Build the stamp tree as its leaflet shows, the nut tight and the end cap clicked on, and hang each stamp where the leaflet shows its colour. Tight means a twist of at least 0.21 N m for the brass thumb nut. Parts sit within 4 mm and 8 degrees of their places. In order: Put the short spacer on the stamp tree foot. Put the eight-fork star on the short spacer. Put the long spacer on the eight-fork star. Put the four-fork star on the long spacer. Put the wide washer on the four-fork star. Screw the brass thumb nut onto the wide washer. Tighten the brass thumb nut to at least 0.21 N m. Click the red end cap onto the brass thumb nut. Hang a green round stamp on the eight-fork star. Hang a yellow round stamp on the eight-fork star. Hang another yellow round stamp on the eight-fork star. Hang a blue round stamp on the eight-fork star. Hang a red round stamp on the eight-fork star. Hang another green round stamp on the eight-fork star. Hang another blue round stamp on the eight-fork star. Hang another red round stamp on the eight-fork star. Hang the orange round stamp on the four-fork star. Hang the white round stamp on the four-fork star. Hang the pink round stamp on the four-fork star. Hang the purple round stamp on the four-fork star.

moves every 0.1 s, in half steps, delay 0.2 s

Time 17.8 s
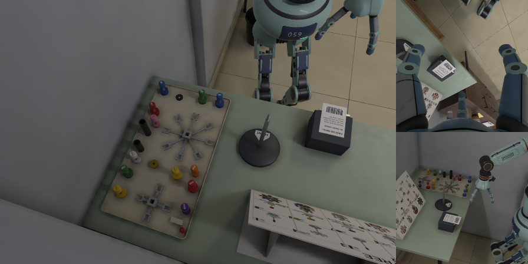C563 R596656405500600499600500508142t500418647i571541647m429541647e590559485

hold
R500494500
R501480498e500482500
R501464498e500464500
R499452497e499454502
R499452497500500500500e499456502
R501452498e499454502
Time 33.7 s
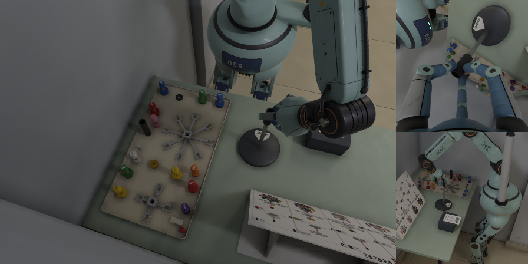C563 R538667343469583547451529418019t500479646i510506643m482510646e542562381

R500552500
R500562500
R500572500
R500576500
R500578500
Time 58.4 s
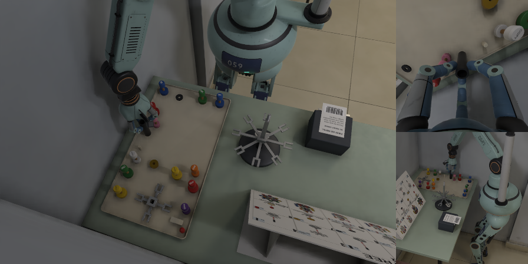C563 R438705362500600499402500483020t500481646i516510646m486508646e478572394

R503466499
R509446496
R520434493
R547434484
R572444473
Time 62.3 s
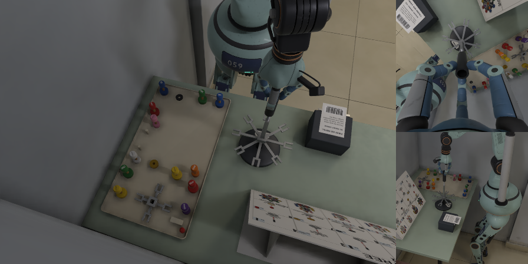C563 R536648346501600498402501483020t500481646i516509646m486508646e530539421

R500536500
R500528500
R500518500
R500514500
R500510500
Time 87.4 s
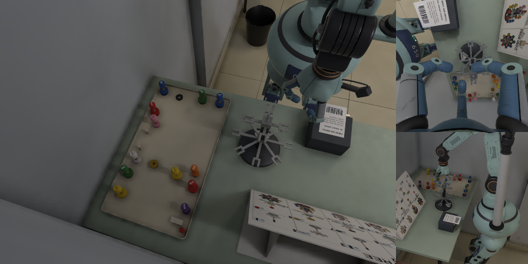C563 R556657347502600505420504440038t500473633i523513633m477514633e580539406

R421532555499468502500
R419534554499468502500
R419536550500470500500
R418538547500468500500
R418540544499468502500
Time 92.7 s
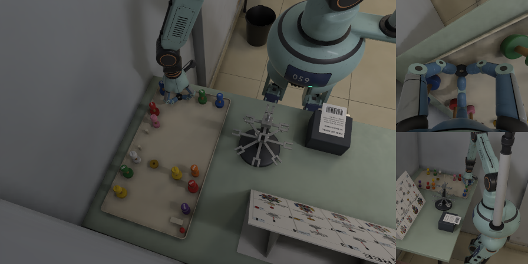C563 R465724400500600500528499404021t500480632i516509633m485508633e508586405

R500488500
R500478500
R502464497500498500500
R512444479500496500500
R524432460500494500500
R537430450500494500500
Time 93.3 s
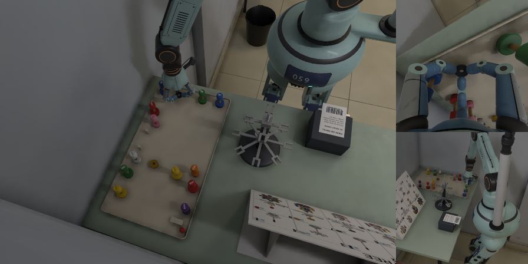C563 R465719400500600499528499404021t500480632i516509633m485508633e510582405

R546432446500492500500
R556436445500492500500
R563442449501492498500
R567444449501490498500
R570446449499490497500
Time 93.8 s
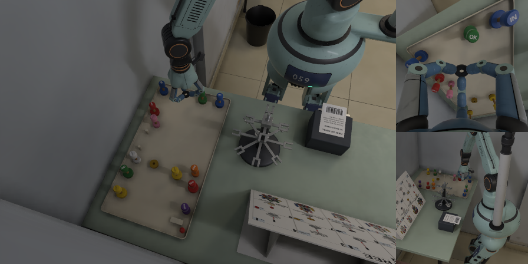C563 R476700386499600499534500406021t500480632i516509633m485508633e525566399

R571446451499492497500
R574448453499492497500
R575448452501492498500
R573450452500492500500
R574450451498492499500
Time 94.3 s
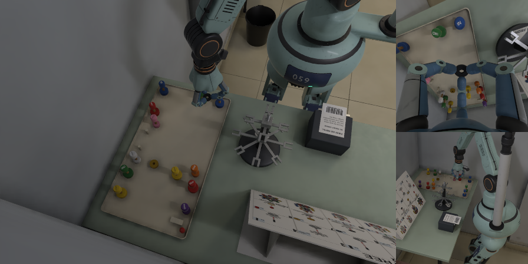C563 R495685372500600500542500409021t500480632i516509633m485508633e543553396

R575450452499490497500
R574450453501490498500
R573452452501492498500
R575452452499492497500
R574456453499492497500
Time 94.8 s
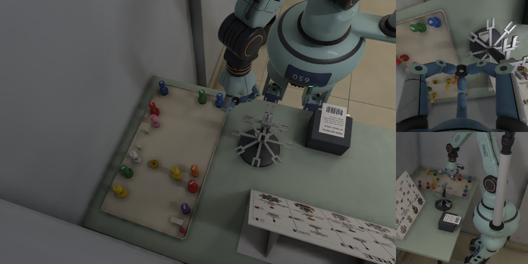C563 R515671359499600500550500413021t500480632i516509633m485508633e561545397

R572472457499492497500
R564494463499494497500
R536516479
R511526493t500502499i495497496m506499496
R500520500
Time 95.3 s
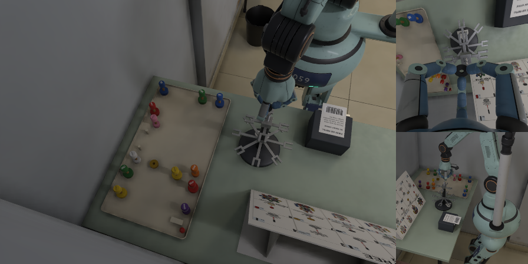C563 R535662346500600500555500417021t500480632i516509633m485508633e572542400

hold
hold
hold
hold
hold
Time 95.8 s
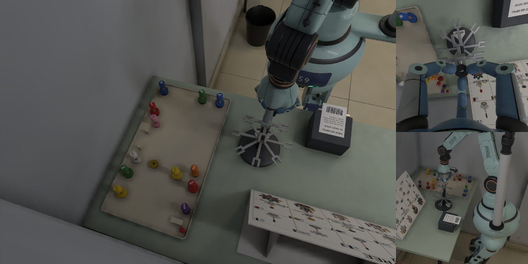C563 R537666346501600500556499417021t500480632i517508632m485509632e571542397

hold
hold
hold
R495504497499498502500
R493508496
R495506497
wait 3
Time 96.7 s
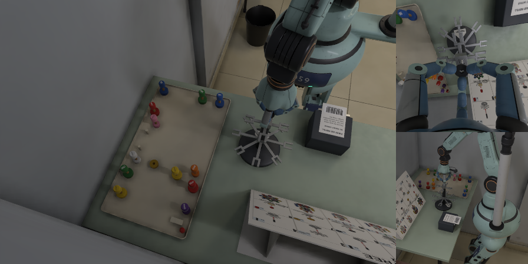C563 R535667345500600500556499417021t500480632i517508632m485509632e570543396

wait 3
R500502500m505499498
R502502501502500501500
R502504501
R500508500
R500508500
R500508500
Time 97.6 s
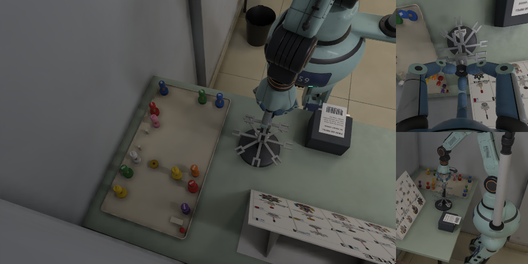C563 R536668345500600500556500417021t500480632i516508632m485509633e570543396

hold
hold
hold
R500510500
R500520500t500503499i495497497m505497497
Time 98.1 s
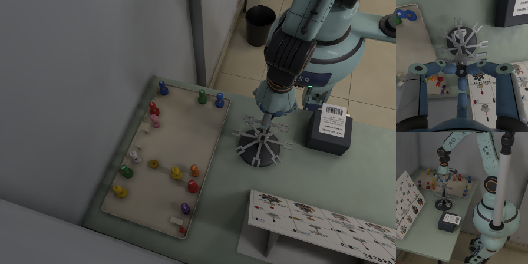C563 R536669345500600500556500417021t500480632i516508632m485509633e570544395

R500526500
R500526500
R500522500
R500514500
R500506500
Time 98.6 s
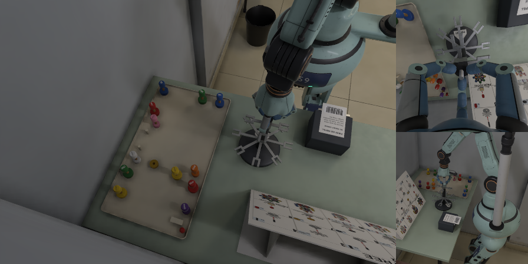C563 R536674345500600500556500417021t500479633i516508632m485509633e568545392

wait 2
Rt500502499i498499499m502499499
Rt500500501i499500500m501500500
Rt500498500i502501500m498501500
Rt500495500i504502500m496502500
Rt500494500i506504500m493504500
Rt500497499i504503500
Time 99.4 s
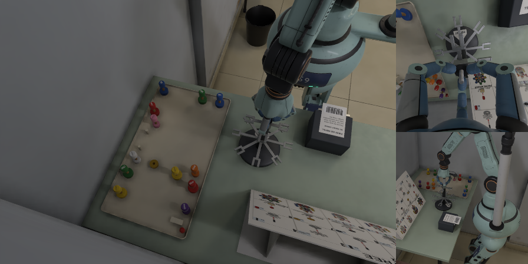C563 R536676345500600500556500417023t500478633i517509632m485509632e567546391

hold
Rt500501500
hold
hold
R500490500
R500474500
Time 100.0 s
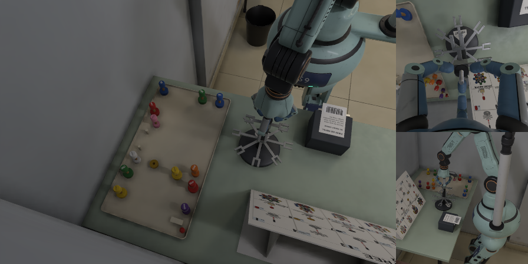C563 R536676345500600500556500417034t500475633i522512632m478513632e567546391

R500454500
R500442500
R500450500
R500466500
R500484500
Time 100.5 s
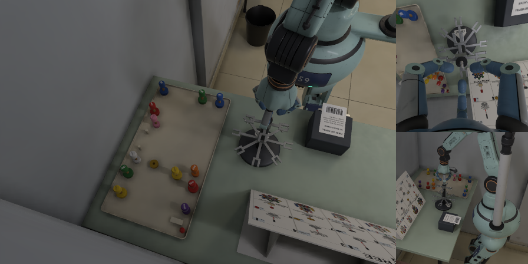C563 R536666345500600500556500417034t500475633i522512632m478513632e570543396

R500496500
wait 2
Ri500501501m500500501
Rt500493506i506504506m494503506
Rt500477514i521512515m479512515
Rt500457515i533519515m467519515
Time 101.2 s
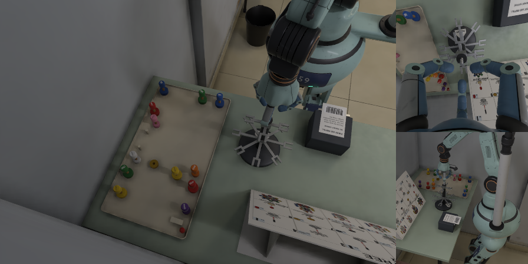C563 R536663345500600500556500417035t500475633i522513633m478513633e572542399

Rt500457508i538522508m462522508
Rt500466500
Rt500483497i518510497m483510497
hold
hold
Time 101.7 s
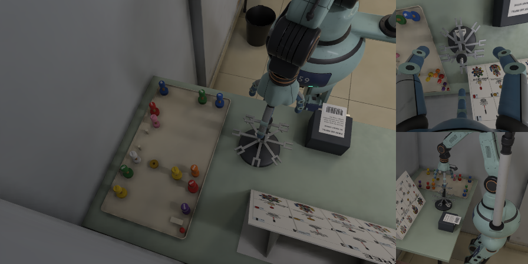C563 R536663345500600500556500417136t500422648i564537648m435537648e572542399

hold
R487488495t500506500i495497500m505497500
R470478487t500514500i489494500m510494500
R443474478i490494500m510494500
R418478470t500509500i490495500m509495500
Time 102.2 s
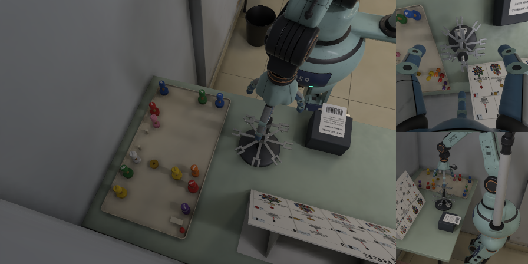C563 R534661344500600500556500417139t500422647i567539647m433539647e572542399

R406502470t500506500i490495500m510494500
R401528474i490494500m510494500
R403548479t500505500i490494500m510495500
R407558484t500506500i490494500m510494500
R408564487t500508500i490494500m510494500
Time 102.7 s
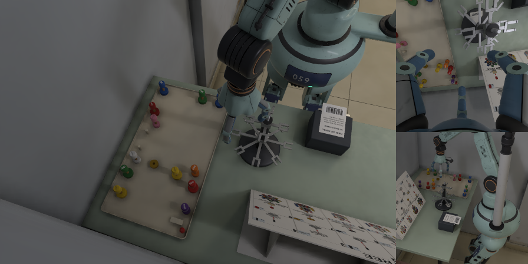C563 R510661338501600501556500417105t500436647i551529647m449529647e561548391

R408560487t500509500i490494500m510494500
R405560488t500509500i490494500m510494500
R406558490t500509500i490494500m510494500
R406556490t500508500i489494500m511494500
R403556491t500511500i489494500m511494500
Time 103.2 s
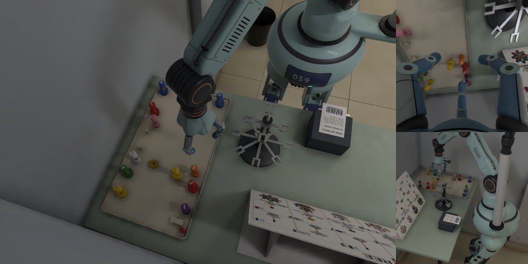C563 R485678335501600501556500417074t500449647i536521647m464521647e541563381

R404556489t500512500i495497500m505497500
R404558489t500512500i496497500m505497500
R404558489t500512500
R413554490t500503499i493496498m506496498
R440546495t500505500i499500500m501500500
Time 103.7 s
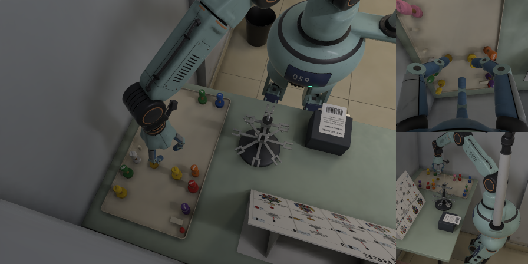C563 R458693333501600501556500417046t500466647i526514647m475515647e523586376

R469538498t500503500
R489520498
hold
Rm499500500
hold
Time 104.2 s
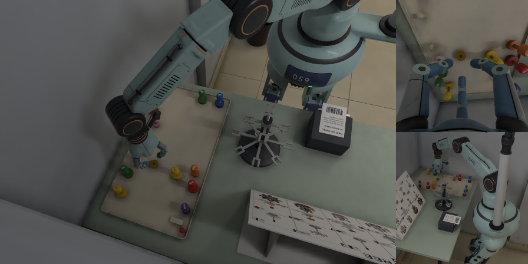C563 R447702332500600500556500417039t500472647i524514647m477514647e514604375

hold
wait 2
R498514499498500499500
R497530501
R496552500
R496566500500502500500
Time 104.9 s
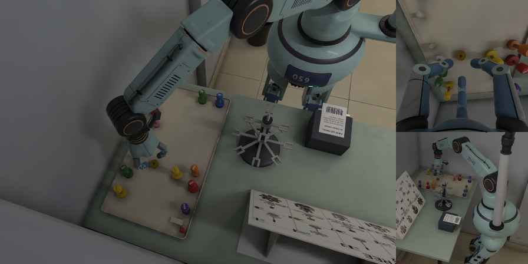C563 R447703332500600500556500417039t500472647i524514647m476514647e514605375

R497562501
R498544499
R500528500
R500518500
R500510500
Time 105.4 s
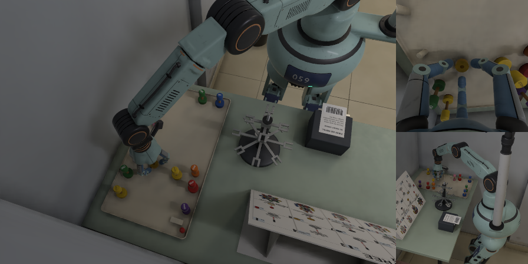C563 R446718332500600500556500417039t500472647i524514647m476514647e512616374

hold
hold
Rt500505500i495497500m505497500
hold
Rt500505500i495497500m505497500
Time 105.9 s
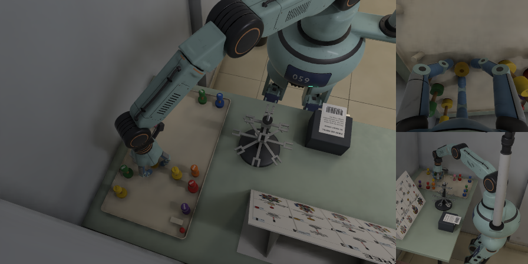C563 R447720332500600500556500417039t500473647i524514647m476514647e512617374

Rt500505500i495497500m505497500
Rt500505500i495497500m505497500
Rt500500499i499500500m505497500
Rt500503498i496497498m504498498
Rt500507497i491495496m508496496
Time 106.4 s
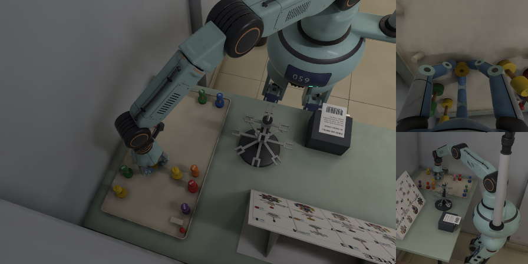C563 R447720332500600500556500417026t500479648i518511648m482510648e512617374

Rt500508497i490494495m508495495
hold
Ri491495496
hold
hold
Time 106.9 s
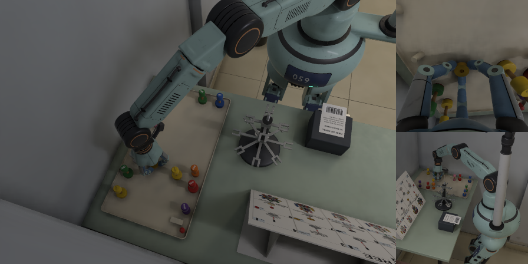C563 R447720332500600500556500417024t500479646i517510647m483509647e512617374

R500484500
R506466501498496499500
R526452511498486499500
R550446521500476500500
R569444525500468500500
R575450526501466498500t500508497i490495495m510495495
